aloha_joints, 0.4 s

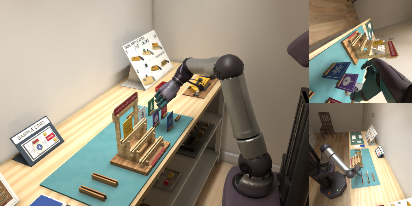R joints 36 26 -21 84 57 86 -158, 484 -279 119, 53 -10 -84, 19 98 0, 52, tips 15 1 125, 15 93 125, 6 43 74, -10 41 66, -21 39 60. Torso joints 501. Base. Camera 160 902 796, 25 -84 -47, -96 -27 -2
[0.621, 0.457, -0.368, 1.462, 0.989, 1.496, -2.753, 0.54, 0.015, 0.001, 0.125, 0.015, 0.093, 0.125, 0.006, 0.043, 0.074, -0.010, 0.041, 0.066, -0.021, 0.039, 0.060, 0.501, 0.000, 0.000, 0.000]

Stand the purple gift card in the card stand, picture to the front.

[0.621, 0.534, -0.343, 1.445, 1.018, 1.444, -2.799, 0.54, 0.015, 0.001, 0.125, 0.015, 0.093, 0.125, 0.006, 0.044, 0.074, -0.010, 0.041, 0.066, -0.021, 0.039, 0.060, 0.501, 0.000, 0.000, 0.000]
